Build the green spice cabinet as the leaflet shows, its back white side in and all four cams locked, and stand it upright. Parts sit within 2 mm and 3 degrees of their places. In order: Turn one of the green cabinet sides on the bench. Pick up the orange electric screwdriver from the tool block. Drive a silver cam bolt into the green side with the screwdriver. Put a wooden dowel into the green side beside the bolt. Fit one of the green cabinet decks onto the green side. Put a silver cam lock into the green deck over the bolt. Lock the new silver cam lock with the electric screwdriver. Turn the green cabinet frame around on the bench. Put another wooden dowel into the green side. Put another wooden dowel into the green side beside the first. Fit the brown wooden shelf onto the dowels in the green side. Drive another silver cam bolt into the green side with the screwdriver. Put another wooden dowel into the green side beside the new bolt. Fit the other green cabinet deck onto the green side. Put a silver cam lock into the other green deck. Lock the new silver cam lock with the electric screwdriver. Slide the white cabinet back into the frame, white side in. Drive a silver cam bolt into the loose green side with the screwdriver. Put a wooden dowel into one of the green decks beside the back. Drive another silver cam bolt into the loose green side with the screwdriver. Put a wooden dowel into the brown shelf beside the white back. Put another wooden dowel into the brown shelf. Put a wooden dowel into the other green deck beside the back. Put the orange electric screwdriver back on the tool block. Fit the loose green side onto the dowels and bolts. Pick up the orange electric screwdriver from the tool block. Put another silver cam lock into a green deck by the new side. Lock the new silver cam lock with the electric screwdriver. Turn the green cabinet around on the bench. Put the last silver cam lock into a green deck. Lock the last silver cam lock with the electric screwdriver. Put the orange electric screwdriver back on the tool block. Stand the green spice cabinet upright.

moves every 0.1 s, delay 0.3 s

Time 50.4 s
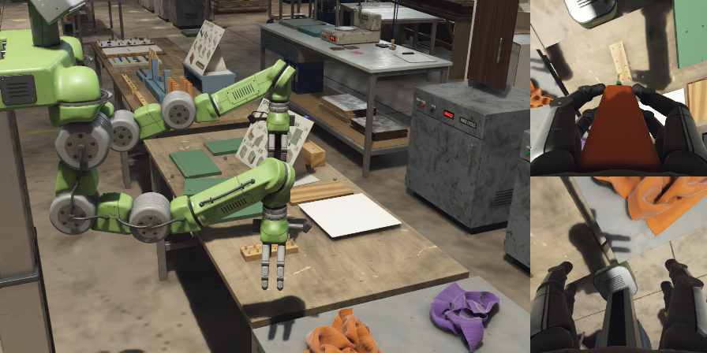C523 R502697579499600501494501400126t518427646i518574647m482574647r482426647e429656568 L505660679497600499498501600035t519526646i518475646m482475646r482526646e434619668

B496525500
B495535500
B493545500
B492552500
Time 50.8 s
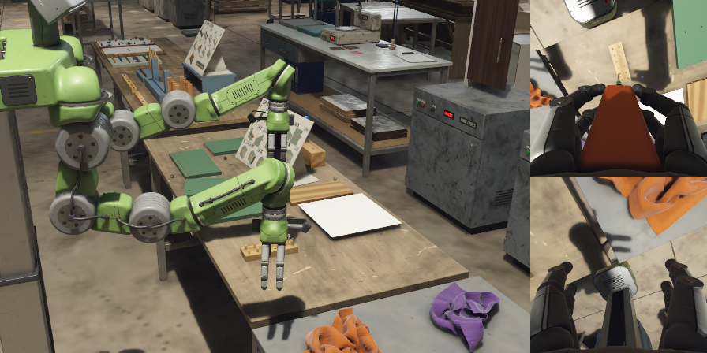C523 R501697580499600502494502400126t518427646i518574647m482574647r482426647e427656571 L505660680497600500498500600035t519526646i518475646m482475646r482526646e432619670

B491557500
B490560500
B490562500
B490562500
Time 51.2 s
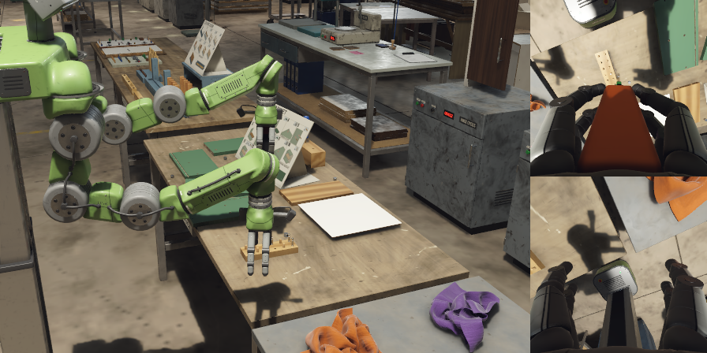C523 R491697598499600501494501400126t518427646i518574647m482574647r482426647e418655587 L495660698497600499498500600035t519526646i518475646m482475646r482526646e423619687

B491560500
B491557500
B492552501
B493546501
